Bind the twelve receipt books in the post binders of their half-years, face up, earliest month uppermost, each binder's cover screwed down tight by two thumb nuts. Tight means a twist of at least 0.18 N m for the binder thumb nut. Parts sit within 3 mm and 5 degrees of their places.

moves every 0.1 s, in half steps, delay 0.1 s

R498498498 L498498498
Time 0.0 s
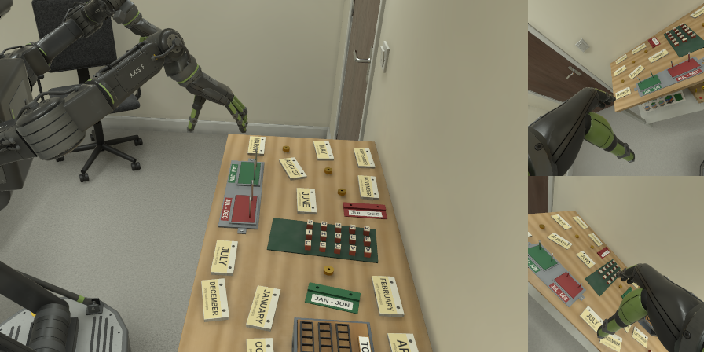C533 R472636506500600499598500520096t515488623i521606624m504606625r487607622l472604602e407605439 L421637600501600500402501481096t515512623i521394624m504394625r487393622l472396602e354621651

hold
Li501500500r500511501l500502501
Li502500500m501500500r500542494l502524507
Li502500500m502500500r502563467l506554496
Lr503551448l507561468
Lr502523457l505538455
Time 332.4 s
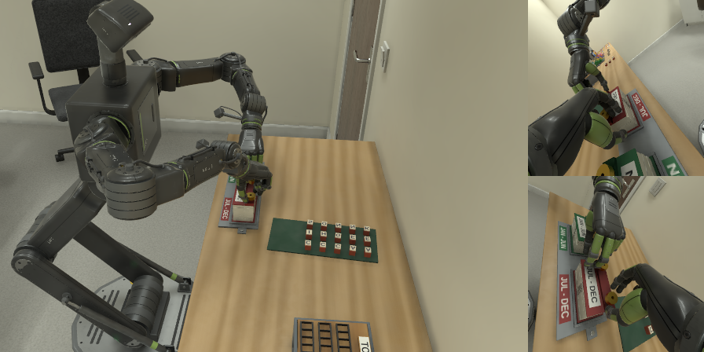C533 R494698524505600506565492576033t515522624i523570625m506570625r490540566l479540559e438638439 L488702553500596472504528596033t515477624i524429625m506429625r490460566l479461559e473661662

R496500500t500506500i500495500m500495500
R498500502500504500500t500498499i500495500m500495500
Rt501504499i500499500m500499500 Lm500501501
R498500502500504500500t502516496i500495498m500496498r500500498l500500499
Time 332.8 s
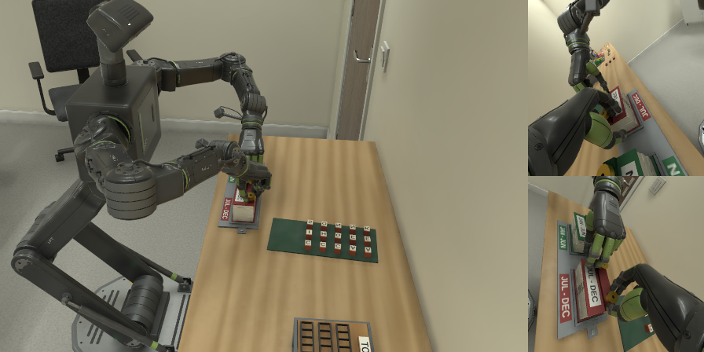C533 R494698523505600506566493574022t514527625i523565626m506564625r490540566l479540559e438638439 L488702552500596472504528596033t515477624i524429625m507429625r490460566l479461559e473661662

R498500502500512500500t503528491i499490496m500491495r500500497l500500497
R498500502498532500500t504533487i498486495m499488494
R498502504498552500500r500500497l501500498
R498500504500570500500t506530488m499488495r500500497l501501498
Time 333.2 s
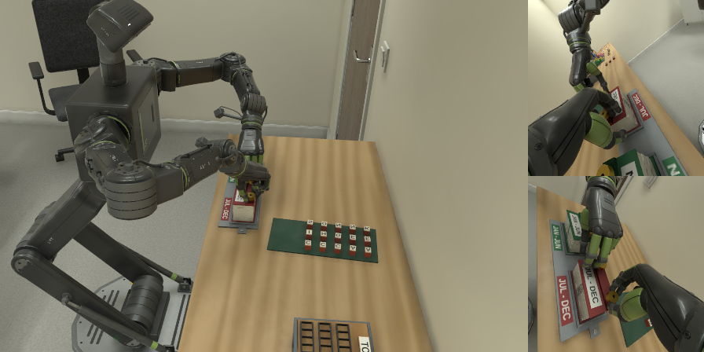C533 R494698523505600505574493566017t513531624i524563625m506563624r490540563l479540557e439637439 L488702552500596472504528596033t515477624i524429625m506430625r490460566l479461559e473661662

R500500502500584500500l501501498
R502500502498592500500t509529488i498486495r500500497l500500498 Lm500501502
R502500500498598500500l500500498
R502500500498600498500i497486495r500501497l500500498e591472598
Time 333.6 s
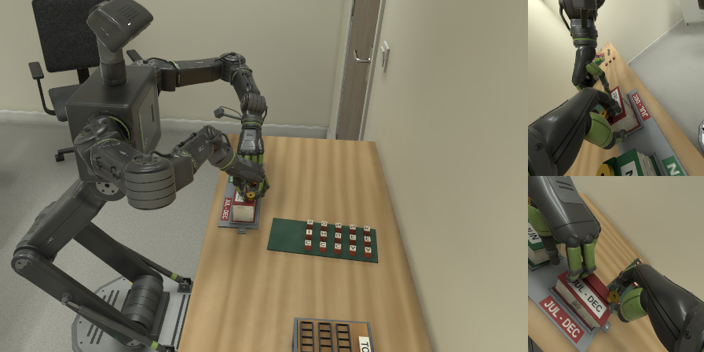C533 R493698524507600501599493515016t511532624i524563625m505562624r490540560l479540554e449635446 L488702553500596472504528596033t515477624i524429625m506429625r490460566l479461559e473661662

R502500500498596498500
R502500500496582500500t509528489m500490495l500501498 Lm500501501
R502500498498560500500t509527490i497487496m501490496r499501498
R502500496498534500500e520494535
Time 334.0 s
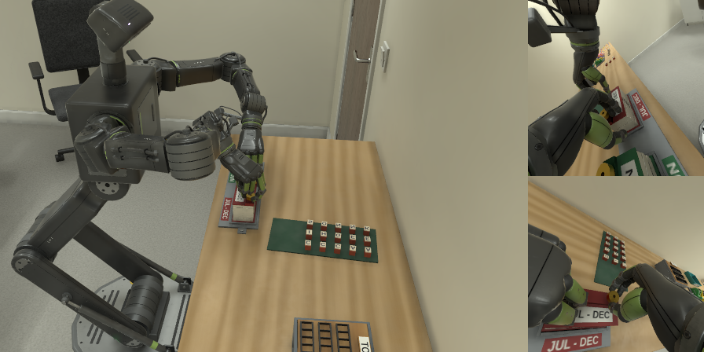C533 R493698524507600497587493451015t511532624i524563625m505562624r490541558l479541552e465631464 L488701553500596472504528596034t515477624i524429625m506428626r490460566l479461559e473660662

Rt510526490m500491496r500501499l500501499
Rt510525490i497488495r500502499 Lm500502501
Rt509524491i497488496m500492496
Rt506517495i498492498m500495498r500501500
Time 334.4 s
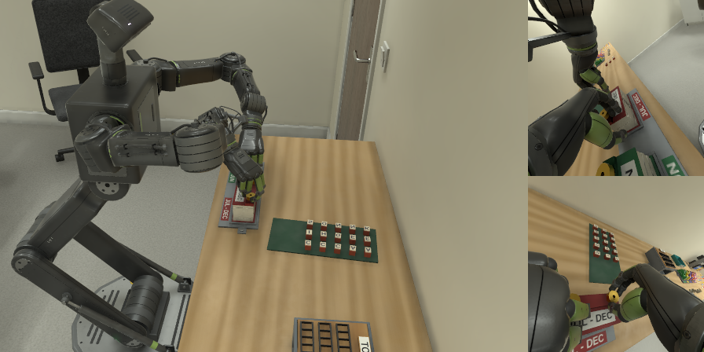C533 R493698524506600495579492439016t513531624i524563625m505562624r490542556l478542551e467631469 L488702553500596472504528596034t515477624i524429625m506428625r490460566l479461559e473661662

Rt501505499i500497500m500499500r500499500
R502498498500496500500t499499500i500501500m500501500 Lm500503501
R502496498500478500500t500497500i500503500m500504500r500499500
R500494496500454500500t500495500i500506500m500506500r500499501l500499501
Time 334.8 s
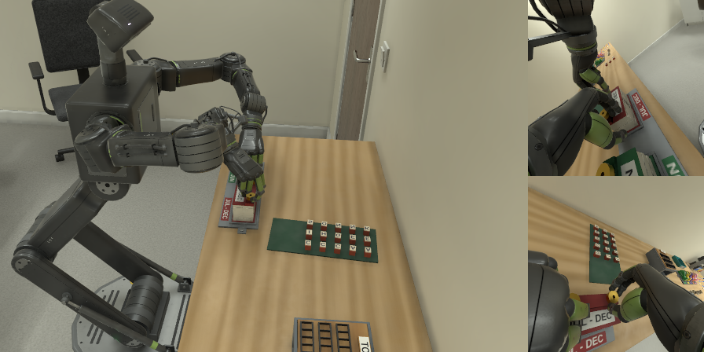C533 R493697524506600495581492442020t512529624i524564625m505563624r490542556l478542551e467631468 L488701553500596472504528596034t515477624i524429625m506429625r490460566l479461559e473661662

R500494498500430500500t502493500i500507500m501509501r500500503l501498503
R498496498502414500500t502494500i500504500m501505501r500499504l501498506e430514411
R498496498502406498500t502497500i499502500r500499507l501498505
R498496500502408498500t501500500l500499502
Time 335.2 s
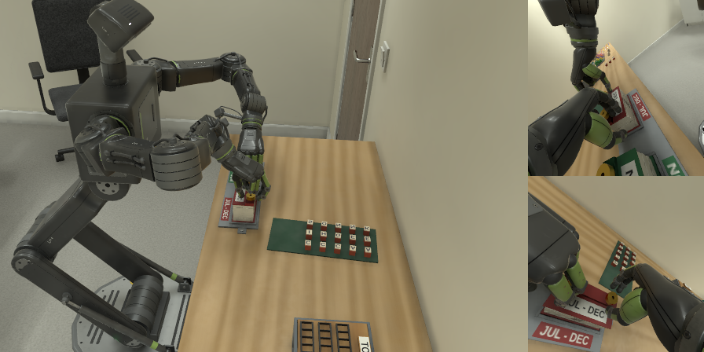C533 R494697523507600499599493491034t514522624i524571625m506571625r490541560l479540555e457632455 L488701553500596472504528596033t515477624i524429625m506429625r490460566l479461559e473661662

R500500500502424498500r500500504l500500502
R500502500502444500500r500500502l500500502
R500500502502470500500r500500502 Lm500501501
R500498502l500500502
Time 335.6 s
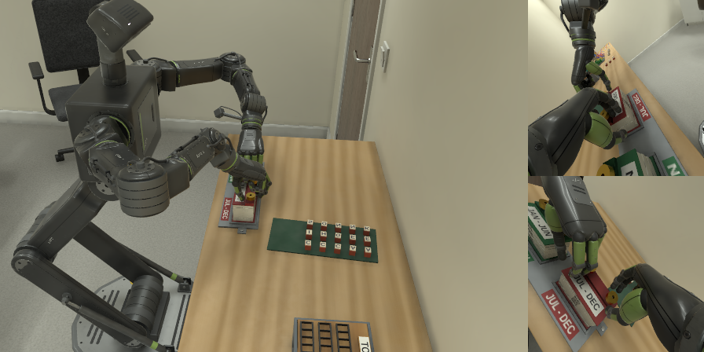C533 R494697523507600502591493540034t514522624i523571625m506571625r490540565l479539558e444638442 L488701552500596472504528596033t515477624i524429625m506430625r490460566l479461559e473661662

hold
hold
R500502500500502500500t500508500i500493500m500493500
R502504500t501504500i500497500m500499500
R500502500500502500500t501514497i499494499m500494498r500500498l501500499
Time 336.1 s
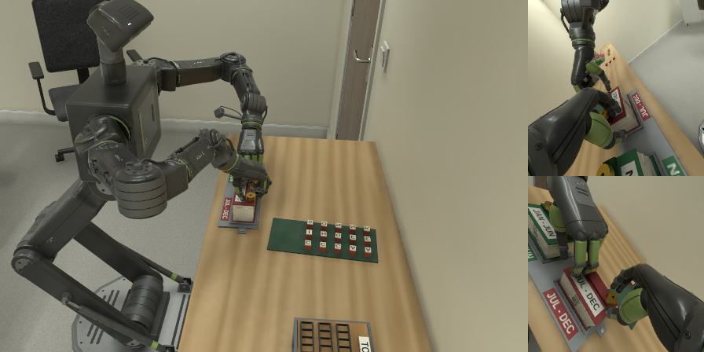C533 R494697523507600503591492541031t515524624i524569625m506569625r490540566l478539559e442639441 L488701553500596472504528596033t515477624i524429625m506429625r490460566l479461559e473661662

R500500500500502500500t501500500i500495500m500495500r500500501l501500500e500492502
R500500502500504500500t500499500i500496500m500496500r500500501
R502496502i501502500m500497501 Lm500501501
R500498502500502500500t500506499i500498500m500499500
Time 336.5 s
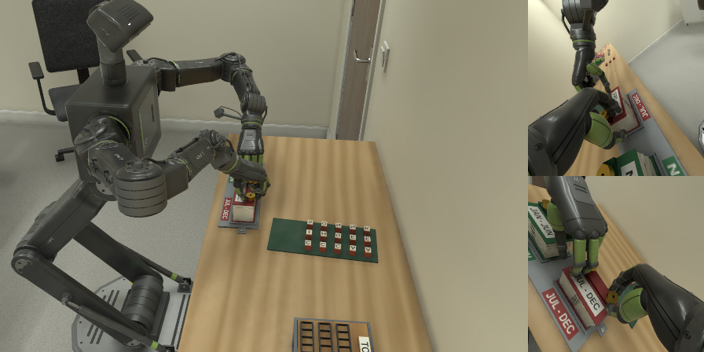C533 R494698523507600503592492539022t515527624i523564625m506563625r490540566l479539559e443638441 L488701553500596472504528596033t515477624i524429625m506429625r490460566l479461559e473661662

R498500500500504500500t502519495i499492498m499493497r500500498l500500498
R498502500500518500500t503530489i498485495m499488494r500500497
R500500502500532500500t504530489i498486495m499487494l500500497
R500500502498550500500t504530488i498485494r500500497
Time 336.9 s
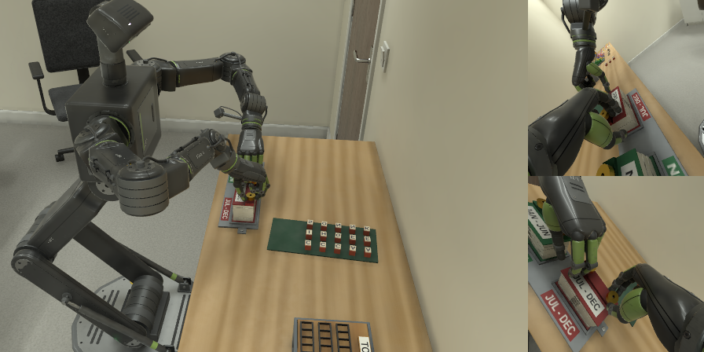C533 R494698523507600503594492533018t514529624i524562625m506561624r490540564l479539558e444638442 L488702553500596472504528596033t515477624i524429625m506429625r490460566l479461559e473661662

R500500502498562500500t506530487i497485494m500488494r500500497l501501498 Lm500501501
R502500500498568500500l501501498e563476563
R502500500498570500500t508530488r500500497l500501498 Lm500501501
R502500498498572500500
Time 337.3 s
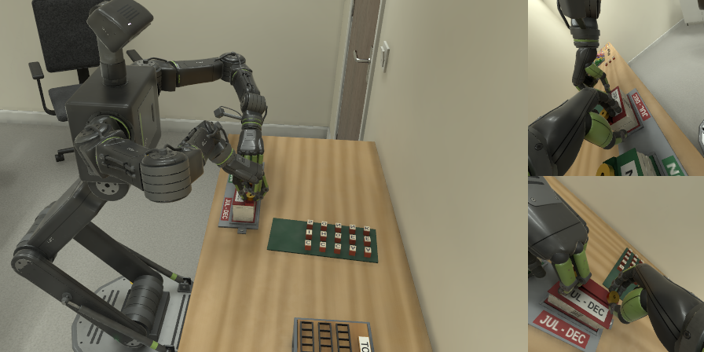C533 R494698524508600500599492493015t510531623i525561624m506561624r491540561l479540555e455635451 L488702553500596472504528596034t515477624i524429625m506429625r490460566l479461559e473661662

R502500498500570500500t510530488r499500497l500500498e554488571
R500500498498560500500 Lm500502501
R500500498498544500500t511530487r500501498l500501498
R500500496498526500500
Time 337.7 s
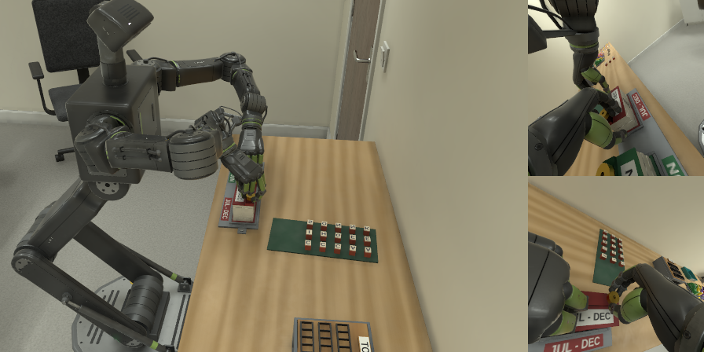C533 R494698524507600496585492448015t510530623i524561624m506560624r490540558l479540553e466632465 L488702553500596472504528596034t515477624i524429625m506428625r490460566l479461559e473660662

Lm500503501
Rt512530487r499501499l500501499
hold
Rt509523492i497489496m499490496r500501499
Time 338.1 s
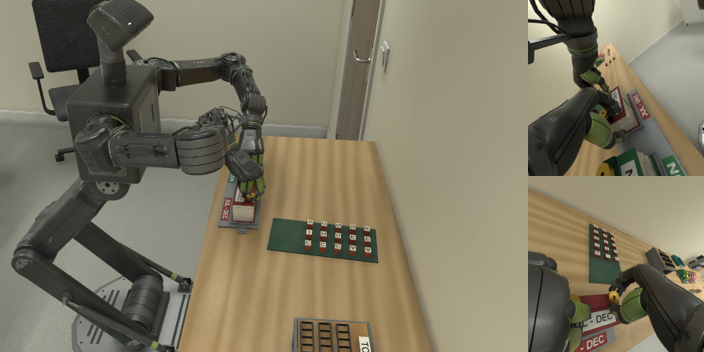C533 R494698524506600495579492439015t512530623i525561624m506560624r490541557l478542551e468632469 L488702553500596472504528596034t515477624i524429625m506428625r490460566l479461559e473660662

R502498498t502508498i499496499m500497499r501500500l500499500 Lm500503501
R502498498500498500500t499499500i500501500m500501500r501499501
R500494496500480500500t499497500i500503500m501503500
R500492498502456500500t500496500i500505500m500505500 Lm500503501
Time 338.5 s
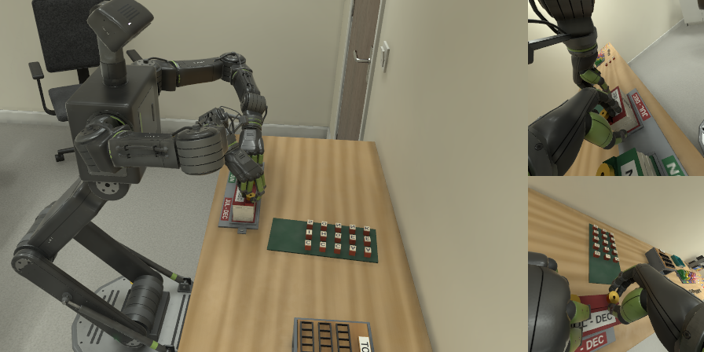C533 R494698523506600495579492440018t511528624i525562625m506561624r491541557l478541551e468632468 L488702553500596472504528596034t515477624i524429625m506429625r490460566l479461559e473660662

R500494498502432500500t502495500i500509501m500509501r499500503l501498502e449502430
R498496498502416500500t503495500i500506501r499499504l501498505
R498496498502408500500t503498501r499501505 Lm500503501
R498496500502408498500i499501500r500500505
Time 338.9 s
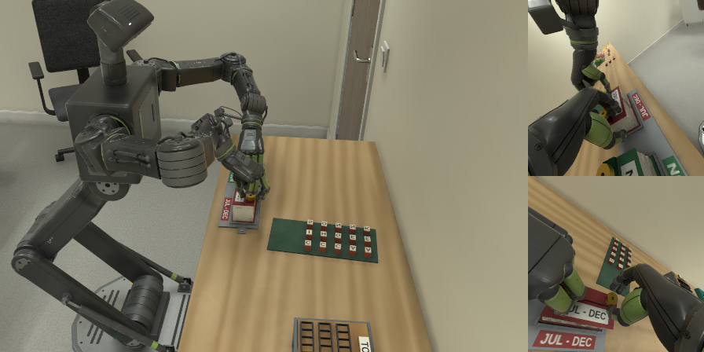C533 R494697523507600498598493480032t513523624i525570625m506569625r490540559l479539553e458633455 L488702553500596472504528596034t515477624i524429625m506429625r490460566l479461559e473661662

R500498500502422498500r500500504l500500502e429522439
R500502500502440498500r500499503l500500502
R500500502502468498500r500500502
R498500502500490500500l500500502
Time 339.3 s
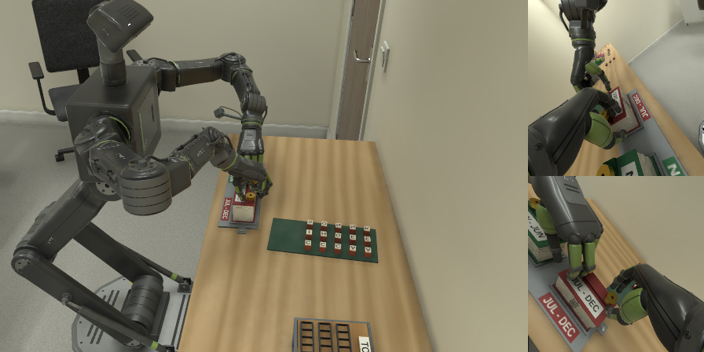C533 R494697523508600503593492536034t515522625i524571625m506571625r490540565l478539557e443638442 L488701552500596472504528596033t515477624i524429625m506430625r490460566l479461559e473661662

R500498502
R500498502500500500500
Rt500507500i500494500m500495500 Lm500502501
R498500500t501505499i500497500m500499500
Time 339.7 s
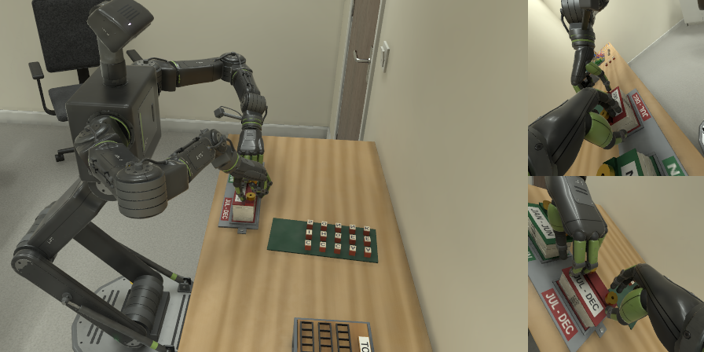C533 R494697523507600503591492540034t515522625i524571625m506571625r490540566l478539559e443638441 L488701553500596472504528596033t515477624i524429625m506429625r490460566l479461559e473661662

R498502500500502502500t501515496i499493498m500494498r500500498l501500499
R500502502t500501500i500495500m500495500r500499500l501500501 Lm500501501
R500500502500502500500t500498500m500496500r500500501
R502498502500504500500i500503501m500497501r500500501l500500501
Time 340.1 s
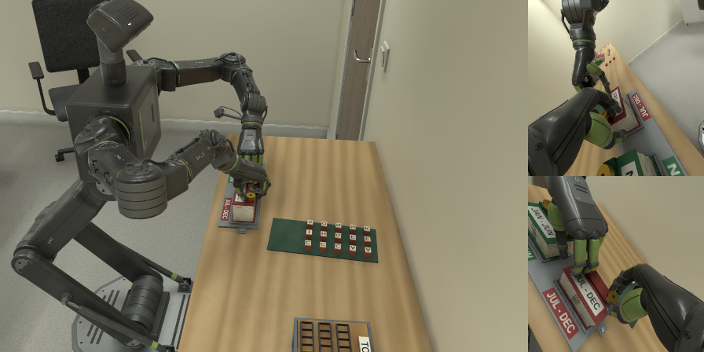C533 R494698523507600503591493540021t515528624i523565625m506565624r490540565l479539559e443639441 L488701552500596472504528596033t515477624i524429625m506430625r490460566l479461559e473661662

Ri500504500m500496501
R500500502500502500500t501502500i500498500m501500500
R498500502500504500500t502515496i499489497m500495497r500500498l500500498
R498500502500516500500t503525493i498485496m500491495r500500497l501500497 Lm499501501
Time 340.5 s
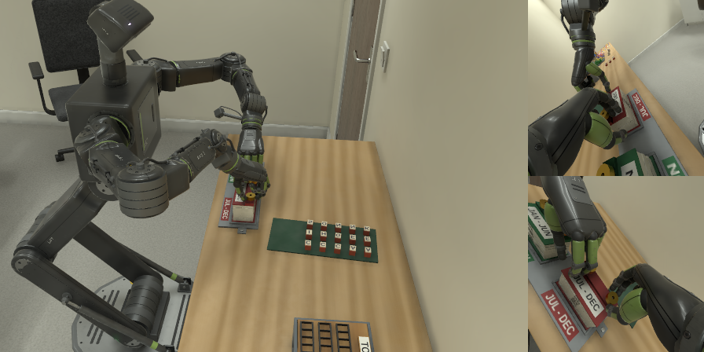C533 R494698523507600503592493538023t515525624i524566626m506561626r490540566l479539560e443639441 L488702553500596472504528596033t515477624i524429625m506429625r490460566l479461559e473661662

R498500500500532500500t502520494i499490497m499493496r500500497
R498498500498550500500t503522493i499490497m499492496r500500497l501501497
R500500502498562500500i498489496m499491496r500500497e559478551
R502500502498568500500t505520494m500492497r500500497l500500498 Lm500501502
